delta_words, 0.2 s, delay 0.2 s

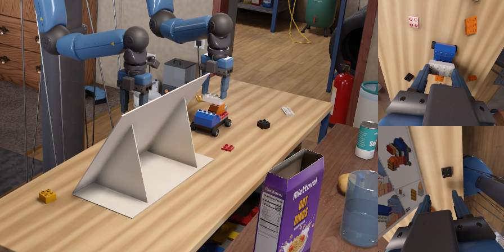R -117 718 1764, 0 100 0, -89 0 46, 54. L 133 693 1905, 0 100 0, -87 0 49, 57. Base. Camera 1687, 3 39 92, 100 -7 0

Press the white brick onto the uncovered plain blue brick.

R right 0 L left 6 down 15 away 2 ccw 1 close 10 B500500500
